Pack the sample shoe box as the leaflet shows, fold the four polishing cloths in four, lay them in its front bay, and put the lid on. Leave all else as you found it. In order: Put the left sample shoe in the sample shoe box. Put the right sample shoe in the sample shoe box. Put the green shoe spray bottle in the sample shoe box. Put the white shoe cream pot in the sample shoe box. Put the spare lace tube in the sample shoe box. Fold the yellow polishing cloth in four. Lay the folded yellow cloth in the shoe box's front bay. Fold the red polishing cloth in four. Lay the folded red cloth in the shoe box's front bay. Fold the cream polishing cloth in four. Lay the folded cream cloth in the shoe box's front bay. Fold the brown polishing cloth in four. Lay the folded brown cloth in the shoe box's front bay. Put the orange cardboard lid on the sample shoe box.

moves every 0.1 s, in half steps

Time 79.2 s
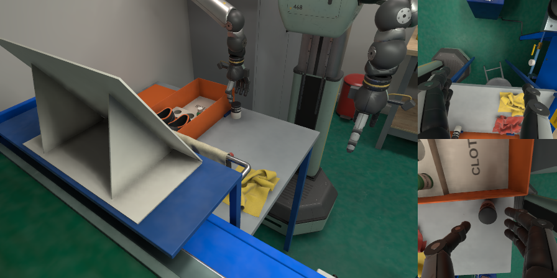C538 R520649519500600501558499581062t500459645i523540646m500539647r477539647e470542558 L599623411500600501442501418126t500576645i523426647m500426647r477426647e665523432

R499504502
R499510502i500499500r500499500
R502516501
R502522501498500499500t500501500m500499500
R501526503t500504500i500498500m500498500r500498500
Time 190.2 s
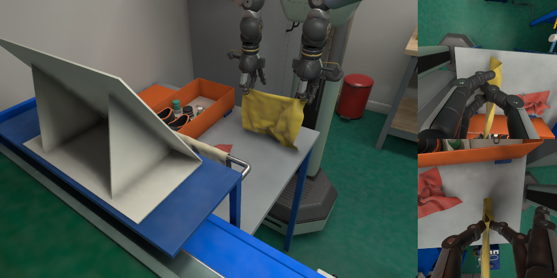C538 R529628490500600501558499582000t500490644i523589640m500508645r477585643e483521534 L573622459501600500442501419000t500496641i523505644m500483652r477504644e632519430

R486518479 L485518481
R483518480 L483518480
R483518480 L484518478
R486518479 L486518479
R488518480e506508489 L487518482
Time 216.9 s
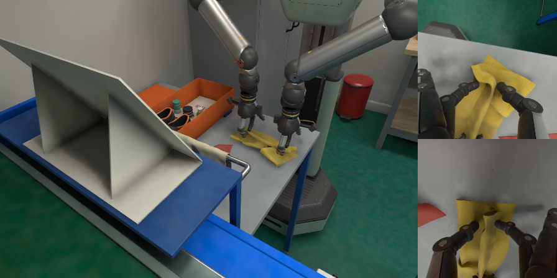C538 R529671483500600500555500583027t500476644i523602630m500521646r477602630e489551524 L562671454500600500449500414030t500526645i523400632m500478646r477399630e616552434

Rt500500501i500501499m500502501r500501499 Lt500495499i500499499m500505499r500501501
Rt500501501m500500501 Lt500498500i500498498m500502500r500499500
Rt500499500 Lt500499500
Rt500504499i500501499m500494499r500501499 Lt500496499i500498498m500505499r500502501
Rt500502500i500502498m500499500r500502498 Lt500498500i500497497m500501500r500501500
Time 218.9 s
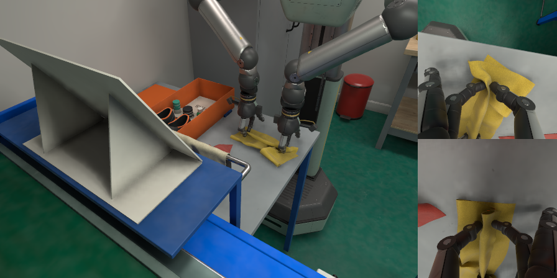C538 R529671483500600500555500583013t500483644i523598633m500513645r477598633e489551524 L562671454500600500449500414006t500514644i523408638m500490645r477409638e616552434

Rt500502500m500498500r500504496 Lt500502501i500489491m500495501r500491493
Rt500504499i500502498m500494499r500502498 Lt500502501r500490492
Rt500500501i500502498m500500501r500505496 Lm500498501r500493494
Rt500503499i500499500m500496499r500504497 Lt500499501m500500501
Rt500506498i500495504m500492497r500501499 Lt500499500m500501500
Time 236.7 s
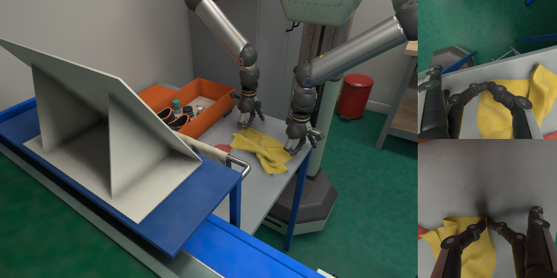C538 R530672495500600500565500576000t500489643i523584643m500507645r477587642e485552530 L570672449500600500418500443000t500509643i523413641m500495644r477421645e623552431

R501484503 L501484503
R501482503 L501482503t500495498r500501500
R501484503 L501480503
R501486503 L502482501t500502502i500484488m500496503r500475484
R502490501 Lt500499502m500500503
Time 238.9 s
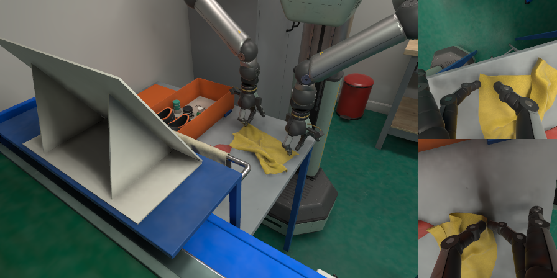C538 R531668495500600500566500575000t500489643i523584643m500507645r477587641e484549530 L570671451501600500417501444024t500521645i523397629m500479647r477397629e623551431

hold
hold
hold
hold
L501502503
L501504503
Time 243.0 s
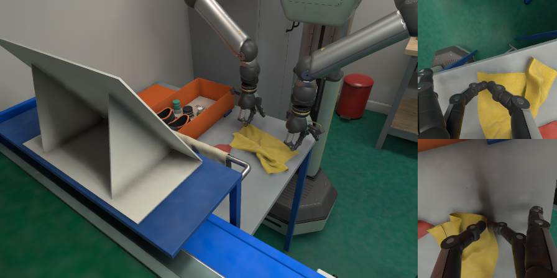C538 R531668495500600500566500575000t500489643i523584643m500507645r477587641e484549530 L570667451500600500417500444000t500508645i523405635m500494647r477405635e624549431

Lm500505498r500505503
Lt500497499i500501501r500502502
Lt500500499i500496497m500502499r500497498
L503500504t500502500i500492494m500498500r500493495
L503500506500498500500t500507500i500491493m500493500r500490493
L503500506t500503500m500497500
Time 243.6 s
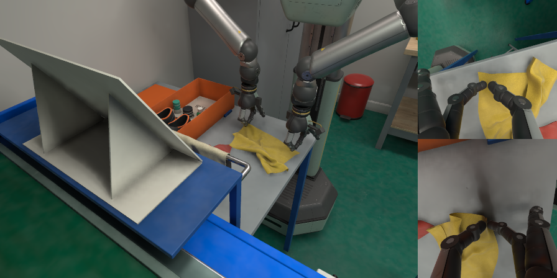C538 R531668495500600500566500575000t500489643i523584643m500507645r477587641e484549530 L570668451500600500418500443004t500511645i523399631m500490647r477400632e624549431

L504500505499498502500t500505500m500495500
L504500505499496502500t500502500m500498500
L504502505500496500500t500505500m500495500r500499499
L503502504t500502500m500498500
L503504504500498500500t500504500m500496500
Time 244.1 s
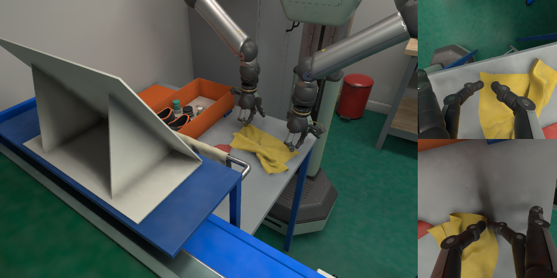C538 R531668495500600500566500575000t500489643i523584643m500507645r477587641e484549530 L571668452500600500419500441012t500516645i523397629m500486647r477398629e625550431

L501506503t500507500m500493500
L502510501t500508500m500492500
L502512501
L502510501
L501506503
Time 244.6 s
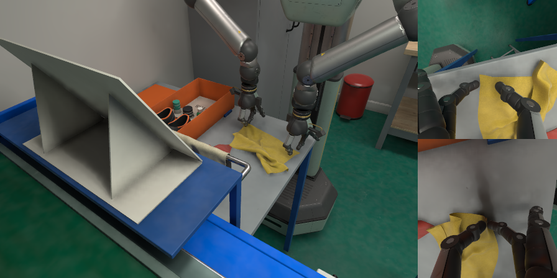C538 R531668495500600500566500575000t500489643i523584643m500507645r477587641e484549530 L571671452500600500419500441028t500523645i523397629m500478647r477397629e625552431

L501502503
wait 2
L502500501
L502502501
L501502503
L501502503
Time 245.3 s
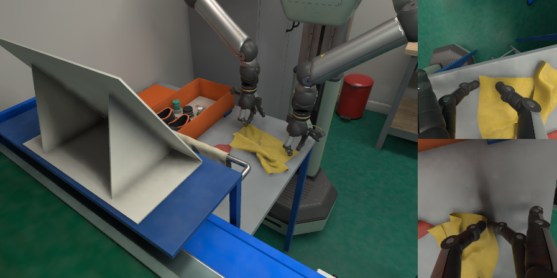C538 R531668495500600500566500575000t500489643i523584643m500507645r477587641e484549530 L571672452500600500419500441029t500524645i523397629m500478647r477397629e624553431

L501504503
hold
hold
Lt500501500
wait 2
Lm500501500
Lt500497499i500501501m500506498r500501501
Lt500494499i500504503m500511497r500506505
Lt500492498i500507506m500512496
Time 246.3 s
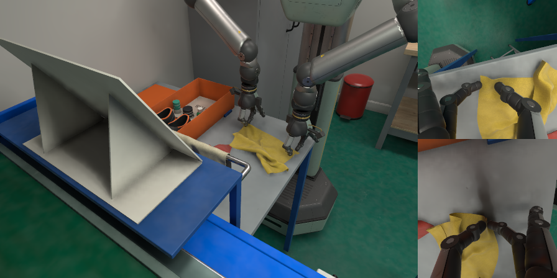C538 R531668495500600500566500575000t500489643i523584643m500507645r477587641e484549530 L570672452500600500419500441019t500521644i523400632m500485645r477400632e624553431

Lt500492498i500506505m500509497r500506505
Lt500493498i500506505m500507498r500506505
L502502501t500503502i500499499m500492504r500495496
L502502501t500506503i500494495r500493494
Lt500504503i500493494m500493503
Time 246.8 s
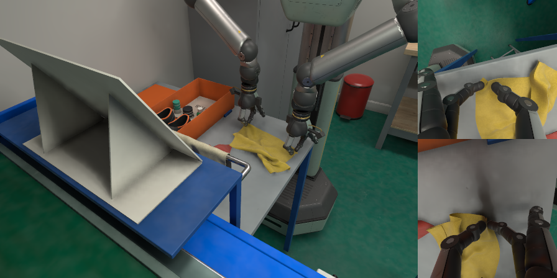C538 R531668495500600500566500575000t500489643i523584643m500507645r477587641e484549530 L571672452500600500419500441013t500517643i523402634m500486645r477399631e624553431

L502504501t500502501m500501500r500498498
Lt500498499i500500499m500507498r500504503
L502504501t500497499i500505504m500509497r500506505
Lt500496499i500507506m500509497r500506505
Lt500496499i500506504r500506505
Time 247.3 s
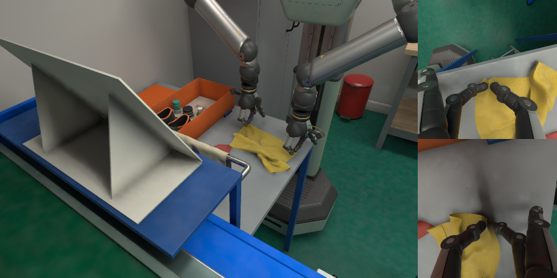C538 R531668495500600500566500575000t500489643i523584643m500507645r477587641e484549530 L570673452500600500419500441001t500514642i523407637m500495642r477404635e624553431

Lt500496500i500504503m500504499r500507505
Li500503502r500507505
Lt500497500i500505503m500504499r500507504
Lt500497500i500503502r500507504
Lt500496499i500503502m500505498r500506504
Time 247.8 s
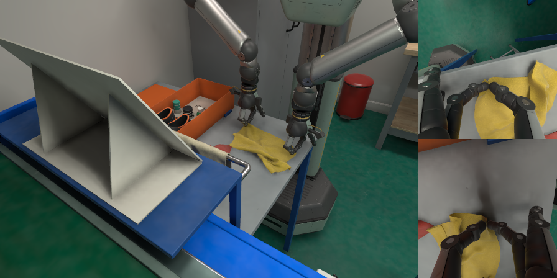C538 R531668495500600500566500575000t500489643i523584643m500507645r477587641e484549530 L570673452500600500419499441000t500512643i523412641m500495643r477414641e624553431

Li500503502r500506503
Li500501501
Lr500502501
Li500499499r500503501
Li500498499
hold
Li500501500
Li500501500
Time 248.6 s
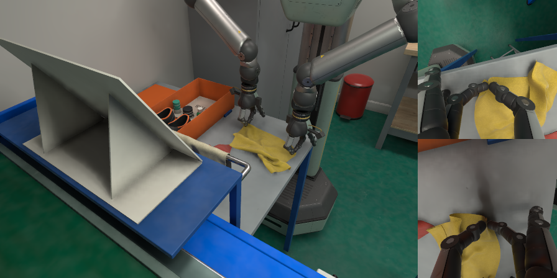C538 R531668495500600500566500575000t500489643i523584643m500507645r477587641e484549530 L570673452500600500419499441000t500512643i523414641m500495643r477422645e624553431

Li500501500
Li500504502
Li500505503
Li500505503
L503498504
L503494504
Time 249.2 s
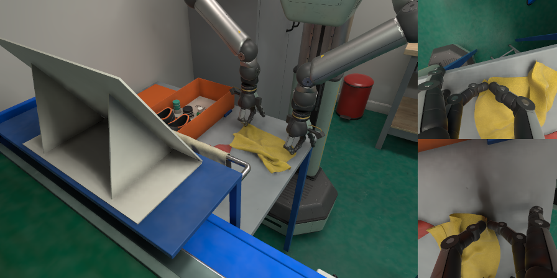C538 R531668495500600500566500575000t500489643i523584643m500507645r477587641e484549530 L571673452500600500419500441000t500512643i523419644m500495643r477422645e624553431

L502488501m500506498
L502484501500498500500
L502484501t500496499
L502486501
L501486503t500495499m500506498
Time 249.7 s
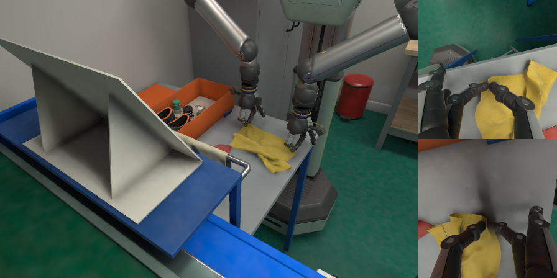C538 R531668495500600500566500575000t500489643i523584643m500507645r477587641e484549530 L571669452500600500420500440000t500512643i523419644m500496644r477422645e625551431

L501486503
L502488501
L502490501t500495498m500506497
hold
L501496503t500501502i500478485m500496503r500475484
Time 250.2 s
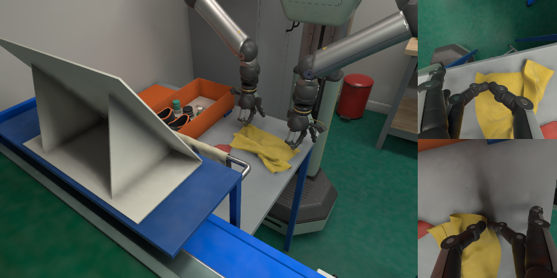C538 R531668495500600500566500575000t500489643i523584643m500507645r477587641e484549530 L571667452500600500420500440000t500510643i523419644m500497644r477422645e626550430

Lt500499502m500499503
Lt500498501
Lt500500501i500495495m500496501
Lt500501500i500498498
L503498504t500500499i500497497m500498500
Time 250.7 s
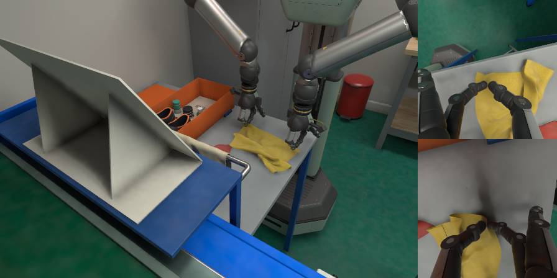C538 R531668495500600500566500575000t500489643i523584643m500507645r477587641e484549530 L571667452500600500420500440001t500511645i523401632m500492647r477398629e626550430

L502498505499502502500t500503500m500496500
L501500507t500501500m500499500
L503500508499502502500t500504500i500498498m500495500
L503500508496502503500t500501500i500497497m500499500
Lt500504500m500496500
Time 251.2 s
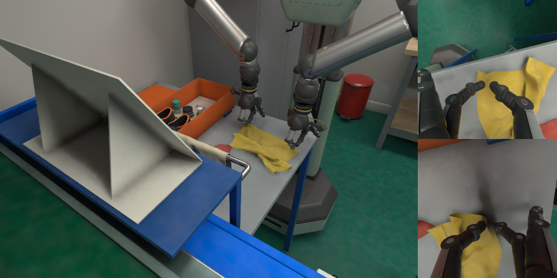C538 R531668495500600500566500575000t500489643i523584643m500507645r477587641e484549530 L571667454498600499419498442008t500513645i523400632m500488647r477397629e626550430

L502500505499502502500t500501500m500499500
L500502504499502502500t500505500m500496500
L501502503499502502500t500501500m500499500
L501504503499502502500t500504500m500496500
L503508504t500507500m500493500
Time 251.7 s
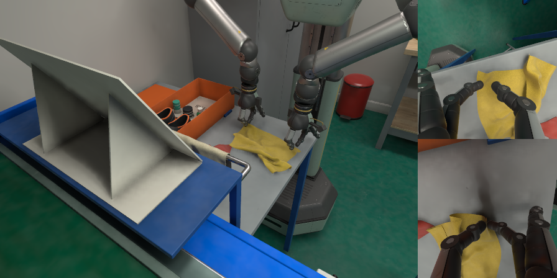C538 R531668495500600500566500575000t500489643i523584643m500507645r477587641e484549530 L571668454497600498418496443014t500517645i523400631m500485647r477397629e627551430

L502512501t500510500m500491500
L502514501
L502512501
L501508503t500502500m500498500
L501504503
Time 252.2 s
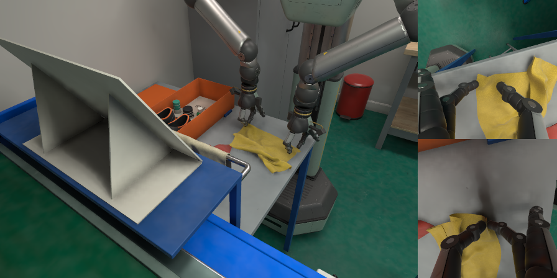C538 R531668495500600500566500575000t500489643i523584643m500507645r477587641e484549530 L571671454497600498418496443032t500526645i523400631m500476647r477397629e626553431

hold
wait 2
L500500500
L500502500
L501504503
L501504503
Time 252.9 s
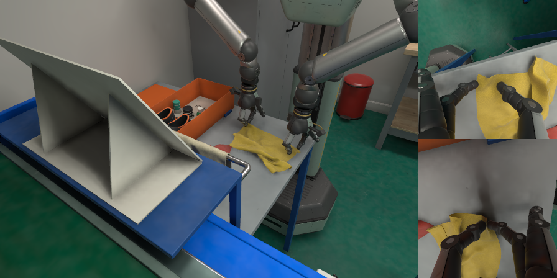C538 R531668495500600500566500575000t500489643i523584643m500507645r477587641e484549530 L571672454497600498418496443033t500526645i523400631m500476647r477397629e626553431

L501506503
hold
L500504500
Lm500498501
L500502500
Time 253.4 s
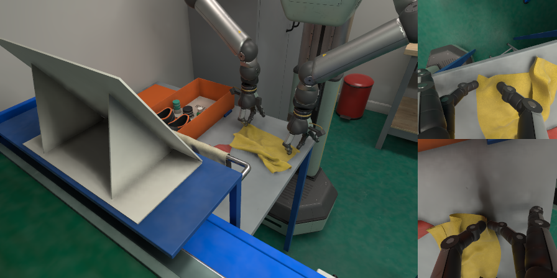C538 R531668495500600500566500575000t500489643i523584643m500507645r477587641e484549530 L571672454497600498418496443033t500526645i523400631m500476646r477397629e626554431

hold
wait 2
L501504503500500500500m500499502
L502504501501500498500
Lm500498502
hold
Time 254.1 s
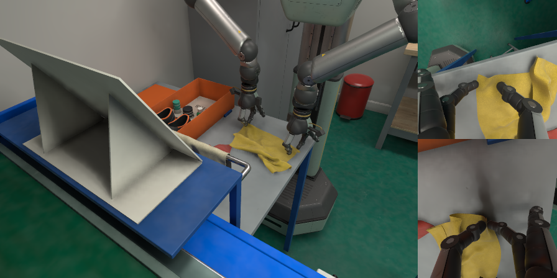C538 R531668495500600500566500575000t500489643i523584643m500507645r477587641e484549530 L571672454498600499418498443032t500526645i523400631m500476646r477397629e625554431

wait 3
Lt500498499i500498498m500501500
Lt500495499i500499499m500507499r500501501
Lt500492498i500503502m500511497r500505505
L500502500t500492498i500506504m500513497r500507506
Lt500492498i500506505m500510497r500507506
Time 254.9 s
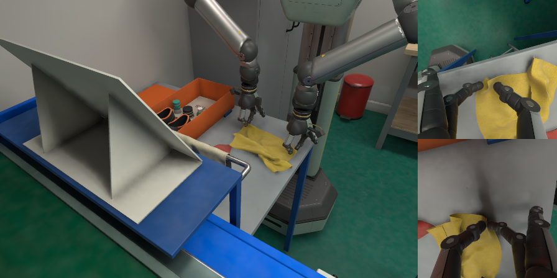C538 R531668495500600500566500575000t500489643i523584643m500507645r477587641e484549530 L571673454498600499418497443015t500519643i523408638m500487644r477402634e625554431

L501502503t500493499i500504503m500507498r500506505
Lt500494499m500505499r500507505
L503502504i500502501
Lt500499501m500500502
L501504503t500501501i500499500m500497502r500502501
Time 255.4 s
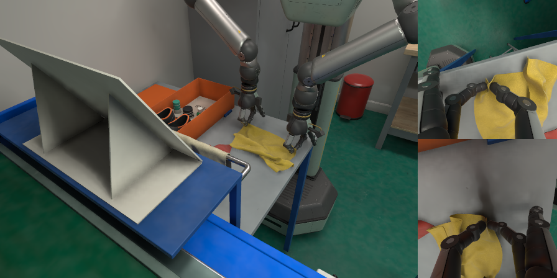C538 R531668495500600500566500575000t500489643i523584643m500507645r477587641e484549530 L571673454497600498418497443003t500513642i523411640m500492643r477410639e625554431

Lt500502502i500500499r500501500
L504504502t500502502i500497498m500497502r500499499
Li500498499m500496502r500497498
Lt500504502i500491493m500495502r500492495
Lm500494502r500489492
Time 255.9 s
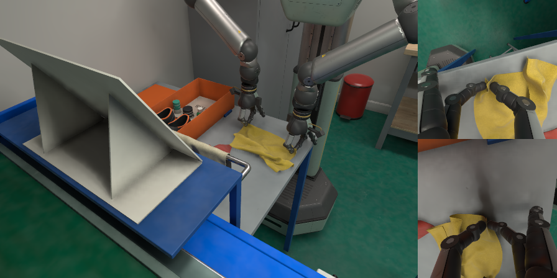C538 R531668495500600500566500575000t500489643i523584643m500507645r477587641e484549530 L571673454497600498418497443005t500513643i523407637m500491644r477406636e625554431

Li500493494m500494503r500490492
Li500492493m500496502
Lt500500501i500496496m500501500r500498498
L501504503t500496499i500503503m500505498r500502502
Lt500495499i500506505m500508498r500506505
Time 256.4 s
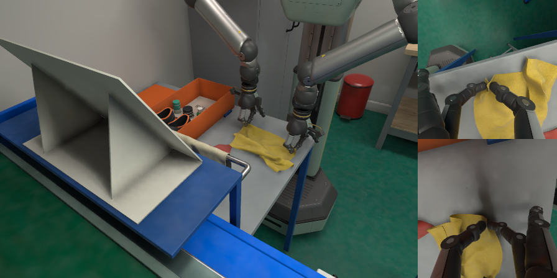C538 R531668495500600500566500575000t500489643i523584643m500507645r477587641e484549530 L571673454497600498418497443002t500512643i523401632m500493643r477401633e625554431

Li500506505m500507498r500507506
Lt500496499i500506505r500507505
Lt500495499i500507504m500506498r500506504
Li500507504r500503502
Li500506504
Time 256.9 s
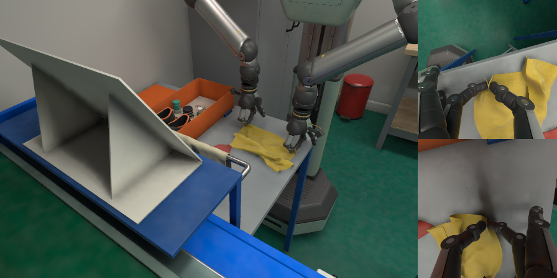C538 R531668495500600500566500575000t500489643i523584643m500507645r477587641e484549530 L571673454497600498418497443000t500512643i523412640m500494644r477413642e625554431

Lt500494498i500507504m500507497
Li500507504r500498498
Li500504502
Li500504502
hold
hold
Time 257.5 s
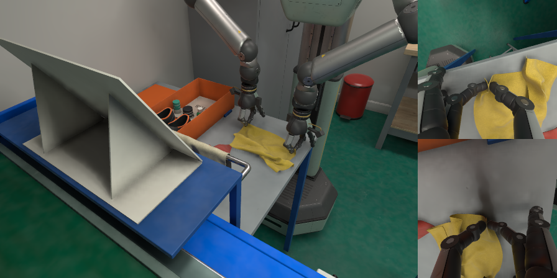C538 R531668495500600500566500575000t500489643i523584643m500507645r477587641e484549530 L571673454497600498418497443000t500512643i523420644m500494644r477416643e625554431

L504500505i500502501
R502494501 L504494505502498496500
R501492503500498500500 L503484504502496496500
R501490503 L501476503504496497500
R501488503 L502474505504496497500
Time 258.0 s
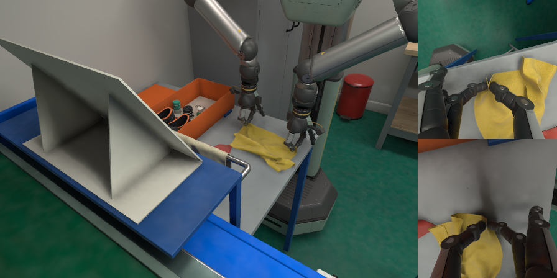C538 R531667495500600500565500576000t500489643i523584643m500507645r477587641e484548530 L571670454499600500419499441000t500511643i523421645m500494644r477416643e625553431

R502484501500498500500 L502472505501494498500
R499482502 L502472505501494498500
R498480504500498500500 L503470508500494500500
R501480503500496500500 L503470508500492500500
R501478503 L504472509500492500500
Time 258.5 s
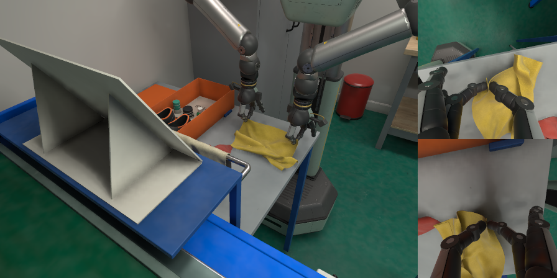C538 R530662495500600500564500577000t500489643i523584643m500507645r477587641e483545531 L571662456500600501423500437000t500511643i523421645m500494644r477416643e627549430

R501476503500498500500 L503474511500492500500
R501474503500498500500 L505472512501492498500
R498472504500498500500 L505472512501492498500
R498470504500498500500 L505474512500492500500
R500470504500498500500 L505476512500492500500
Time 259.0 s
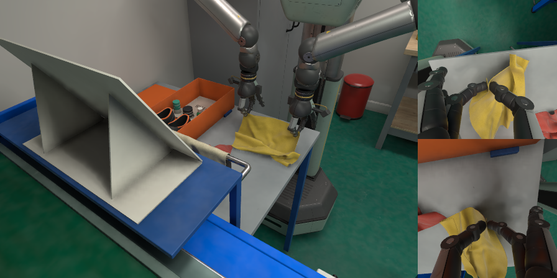C538 R530655495500600500562500578000t500489643i523584643m500507645r477587641e482541533 L572655458500600501428501431000t500511643i523421645m500494644r477416643e628545429

R499472502500498500500 L505478512500492500500
R501478503500498500500 L506482510
R501484503 L503486508500496500500
R499490502 L502492505
hold
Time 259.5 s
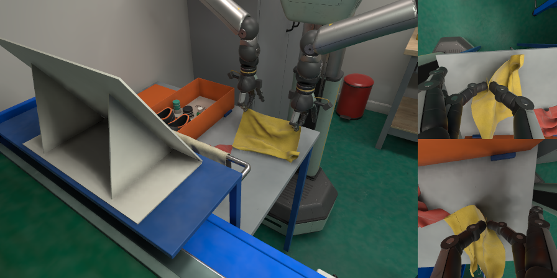C538 R530650495500600500561500579000t500489643i523584643m500507645r477587641e481537534 L573651460500600501431501427000t500511643i523421645m500494644r477416643e629543429

R501500503
hold
Rm500492496
hold
hold
hold
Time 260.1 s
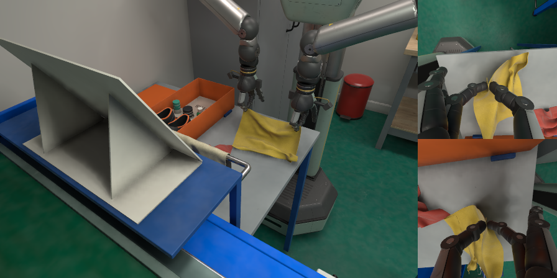C538 R529650495500600500561500579000t500489643i523584643m500507645r477587641e481537534 L573651460500600501431501427000t500511643i523421645m500494644r477416643e629543429

R501492503 L503492504
R503484504 L503484506500498500500
R503476506500498500500e499478502 L505476507498496499500
R503470506 L506470510498496499500
R503464506 L507464513500496500500
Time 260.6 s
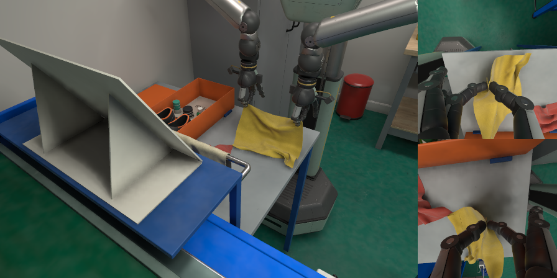C538 R530645496500600500560500580000t500489643i523584643m500507645r477587641e481533534 L574646462501600500433501426000t500511643i523421645m500494644r477416643e629541429

R504462509500498500500 L507462513500494500500e504476497
R504460509 L509462514500494500500e505472498
R506460510 L509460514500494500500
R506460510502498501500 L509462514500494500500
R506462510 L509462514500494500500
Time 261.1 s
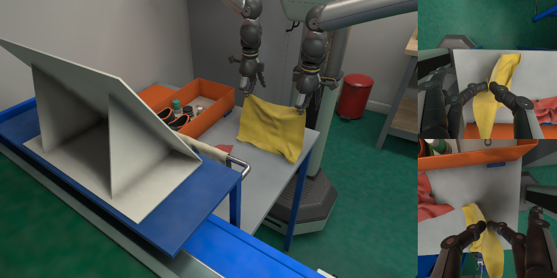C538 R531634498500600500559500581000t500489643i523584643m500507644r477587641e480527537 L576635465500600500438500422000t500511643i523421645m500494644r477416643e631534428

R508462511500498500500 L509462514500494500500
R507462513 L510460514498494499500e498462504
R507460513500498500500 L510460516498494499500e495450506
R509462514 L510462516500496500500e502458505
R510462512 L511462517e507470504
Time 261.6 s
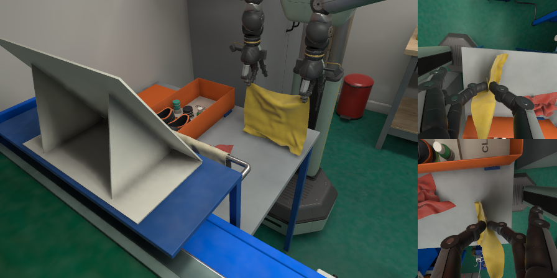C538 R533624501500600500558500582000t500489643i523584643m500507644r477587641e479520540 L578625469500600500441499419000t500511643i523421645m500494644r477416643e632524429

R511462513 L512462515e507472504
R510462514 L511462513e505460507
R510464514 L510464514e501456512
R511468517 L511466517e501464512
R510470514 L510468514e504474509
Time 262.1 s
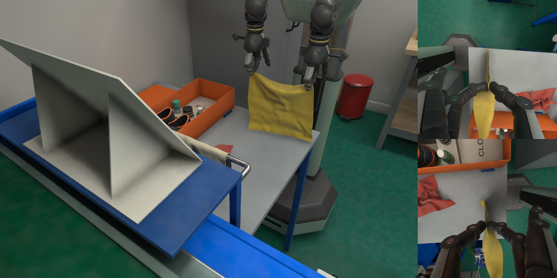C538 R535614505500600500558500582000t500489643i523584643m500507644r477587641e480513543 L581615472500600500441499419000t500511643i523421645m500494644r477416643e633514431

R510476512 L508476511
R507484508 L505484507
R503492506 L504490505
R501496503
hold
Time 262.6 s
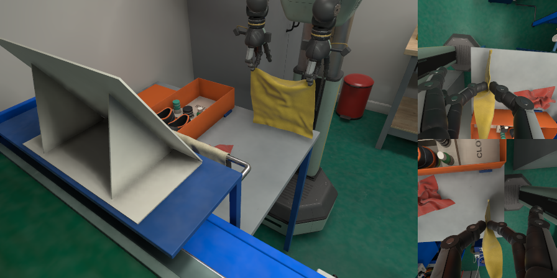C538 R536611506500600500558500582000t500489643i523584643m500507644r477587641e480511544 L582612473500600500441500419000t500511643i523421645m500494644r477416643e634511432

hold
hold
hold
hold
hold
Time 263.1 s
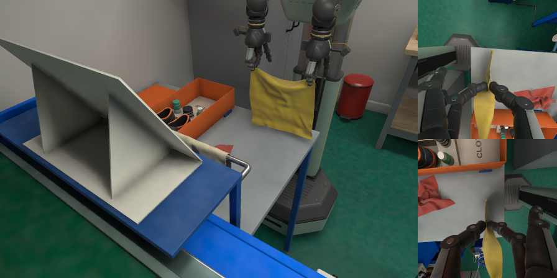C538 R536611506500600500558500582000t500489643i523584643m500507644r477587641e480511544 L582612473500600500441500419000t500511643i523421645m500494644r477416643e634511432

hold
hold
hold
hold
hold
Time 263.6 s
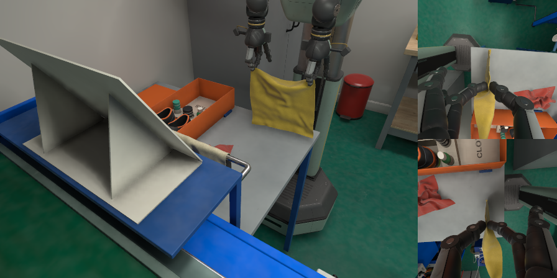C538 R536611506500600500558499582000t500489643i523584643m500507644r477587641e480511544 L582612473500600500441500419000t500511643i523421645m500494644r477416643e634511432

hold
hold
hold
R495498506 L495498504500498500500
R488498510 L489498508
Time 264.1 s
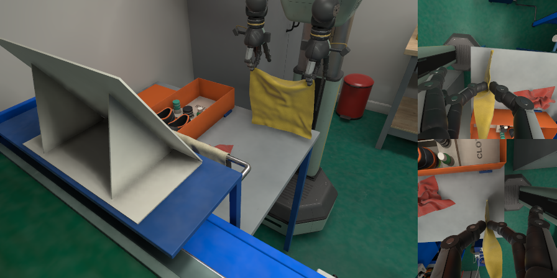C538 R535611507500600501558499582000t500489643i523584643m500507644r477587641e480511544 L581612474500600500442500418000t500511643i523421645m500494644r477416643e634511432

R482496513 L486500510
R477496513497500501500 L483500511
R481500506 L485500503
R486504497 L487504495
R489510487 L490512486
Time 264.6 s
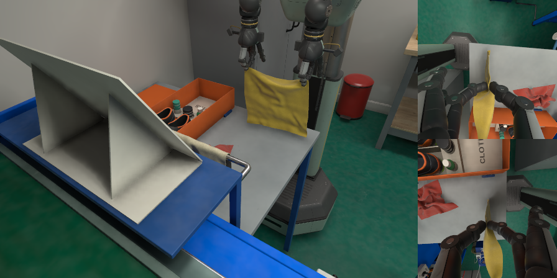C538 R530612507500600499558501581000t500489643i523584643m500507644r477587641e477512550 L577613474500600500442500418000t500511643i523421645m500494644r477416643e630512433

R488516480e502506492 L488518480
R488520480 L487522477
R486520479 L486522479
R487520482 L487520482
R489518483 L489518483
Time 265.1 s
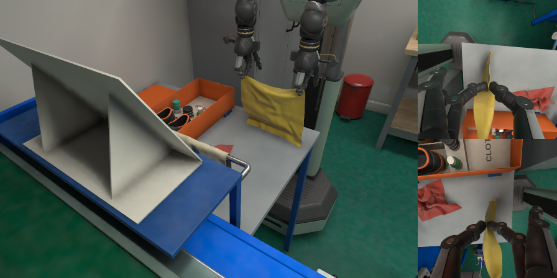C538 R526618501500600500558500581000t500489643i523584643m500507644r477587641e477515548 L573620468500600500442500418000t500511643i523421645m500494644r477416643e628516432

R490518481 L490518481
R490520481 L490520481
R490520481 L490520481
R491520482 L490520481
R491518479 L490518481
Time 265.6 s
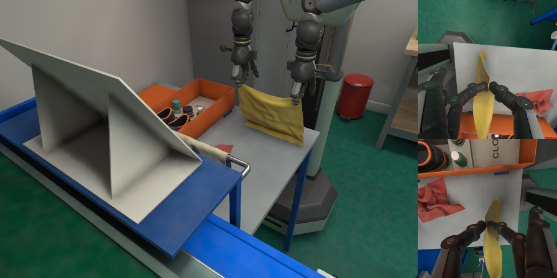C538 R523624496500600500558500582000t500489643i523584643m500507644r477587641e477519545 L569625462500600500442500419000t500511643i523421645m500494644r477416643e627520431

R491518479 L491518482
R491520482 L492520480
R491520482 L491520479e490508502
R490518481 L490518481
R490518481 L490518481
